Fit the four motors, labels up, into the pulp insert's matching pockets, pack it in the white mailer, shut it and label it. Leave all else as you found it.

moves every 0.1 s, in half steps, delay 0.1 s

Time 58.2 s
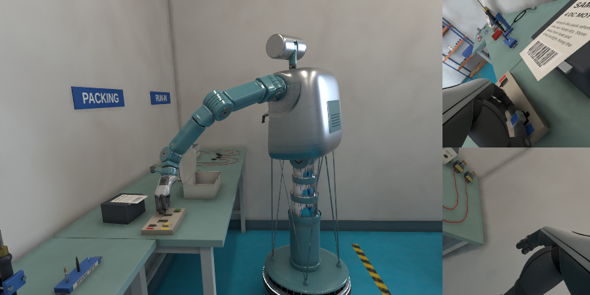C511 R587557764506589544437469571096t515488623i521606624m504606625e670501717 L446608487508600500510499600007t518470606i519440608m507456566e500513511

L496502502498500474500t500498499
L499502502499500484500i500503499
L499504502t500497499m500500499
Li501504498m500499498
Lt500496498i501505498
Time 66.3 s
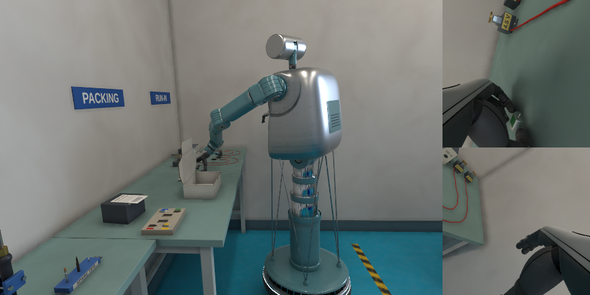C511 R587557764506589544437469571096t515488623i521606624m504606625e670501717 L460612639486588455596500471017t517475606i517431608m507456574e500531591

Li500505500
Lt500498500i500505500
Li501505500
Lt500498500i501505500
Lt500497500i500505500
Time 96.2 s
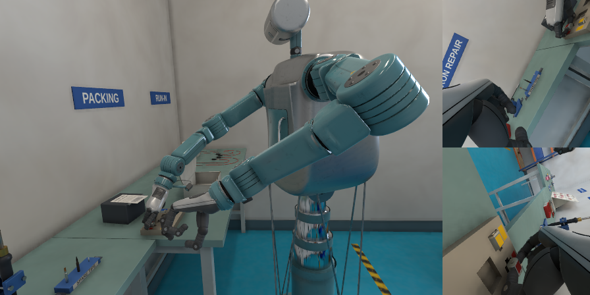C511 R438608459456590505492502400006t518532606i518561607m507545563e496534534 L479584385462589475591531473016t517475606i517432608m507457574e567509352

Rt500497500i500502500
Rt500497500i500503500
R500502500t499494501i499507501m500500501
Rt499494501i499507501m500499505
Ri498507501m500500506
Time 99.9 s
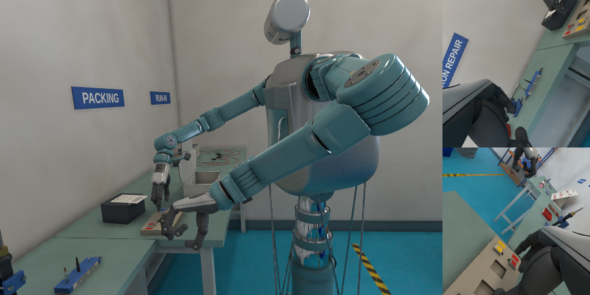C511 R449592472494600500491500400078t516498625i520601625m504579623e492528552 L479584385462589475591531473016t517475606i517432608m507457574e567509352

Rt499494499m502518500
hold
hold
Rt500504501i500497501m500497500
Rt500509502i500492501m500490500
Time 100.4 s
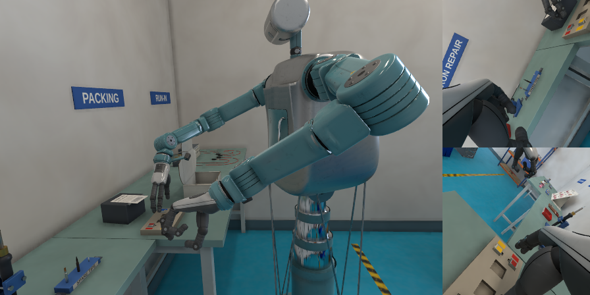C511 R449592472494600500491500400096t515488623i523604625m507606625e492528552 L479584385462589475591531473016t517475606i517432608m507457574e567509352

Rt500514501i501489500m500488500
Rt500513500m500489500
Rt500510499i500496498m500488500
Rt500510500i500494499m500488500
Rt500512500i500488500m500488500
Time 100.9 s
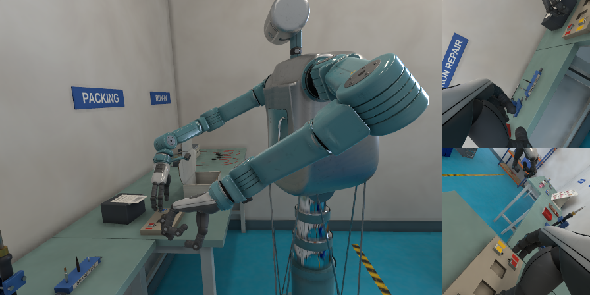C511 R449592472494600500491500400071t515505624i524592625m506590626e492528552 L479584385462589475591531473016t517475606i517432608m507457574e567509352

Rt500512500i500488500m500488500
Rt500510500i500488500m500488500
Rt500509500i500488500m500494500
Rt500502500i500495500m500495500
Rt500503500i500496500m500498500
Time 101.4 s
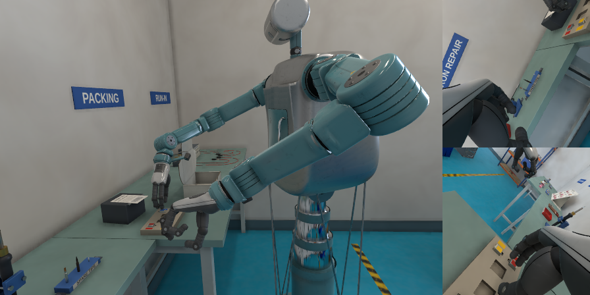C511 R449592472494600500491500400038t515520625i524574625m506572626e492528552 L479584385462589475591531473016t517475606i517432608m507457574e567509352

Rm500497500
Rt500506499i500496499m500496499
Rt500501500i500499500m500499500
Rm500501500
Rm500502500
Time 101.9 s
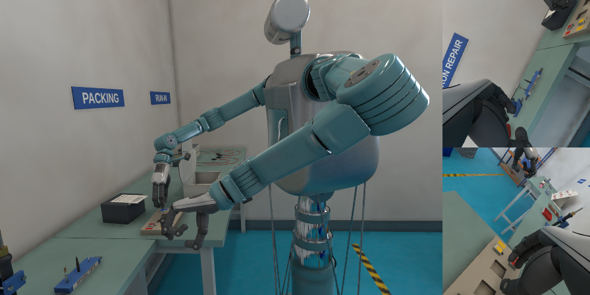C511 R449592472494600500491500400031t515524624i524570625m506569625e492528552 L479584385462589475591531473016t517475606i517432608m507457574e567509352

hold
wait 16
R500522500e502506494
R500546500e506516487
R500554500
R500550500
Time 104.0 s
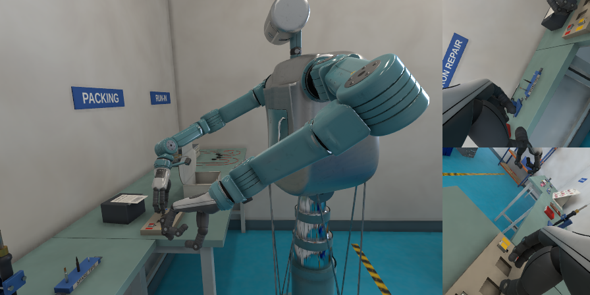C511 R449598472495600500491500400031t515524625i524570625m506570625e493530551 L479584385462589475591531473016t517475606i517432608m507457574e567509352

R500542500
R500530500
R499516502
R500506500
hold
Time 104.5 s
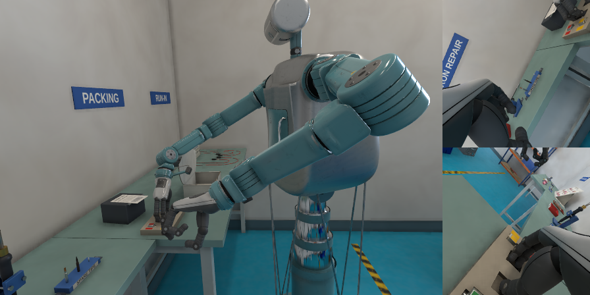C511 R449606472494600500491499400031t515523625i524570625m506570625e495534547 L479584385462589475591531473016t517475606i517432608m507457574e567509352

hold
R499504502t500506500i500495500m500495500
hold
Rt500506500i500494500m500495500
R502504501t500506500i500494500m500495500
Rt500506500i500495500m500495500
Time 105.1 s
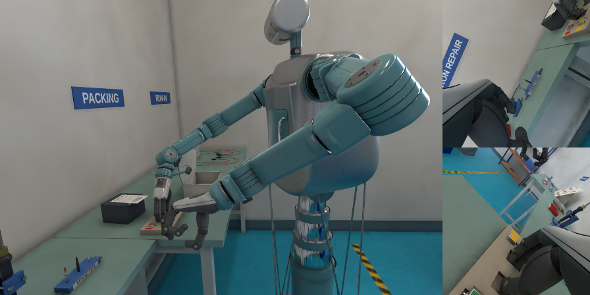C511 R449606472494600500491500400022t515527625i524564626m506564625e495534547 L479584385462589475591531473016t517475606i517432608m507457574e567509352

Rt500502500i500498500m500499500
Rt500506498i499498499m500499499
Rt501511497i499496498m500497498
Rt501513496i499494498m500495498
hold
Rm499494498
hold
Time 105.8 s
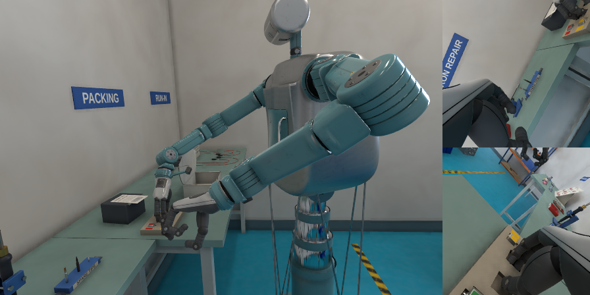C511 R449606472494600500491499400020t515528624i524563625m506563625e495534547 L479584385462589475591531473016t517475606i517432608m507457574e567509352

hold
R502482501
R503456502
R513430502499494502500
R534420504499486504500e486458551
R559424510500482507500e491458562
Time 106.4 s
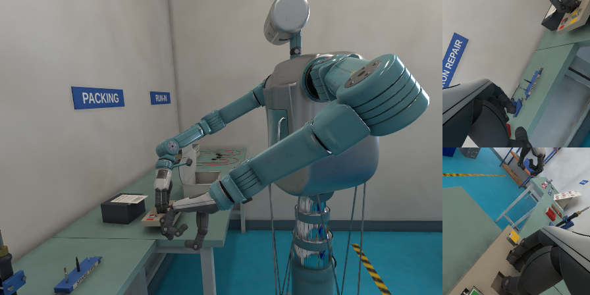C511 R451596473493600499494499400019t515529624i524563625m506563625e494531552 L479584385462589475591531473016t517475606i517432608m507457574e567509352

R580436515501480506500e500466563
R591446517499480504500e505474559
R592450515499482504500
R580456512499484504500
R562462509500486503500
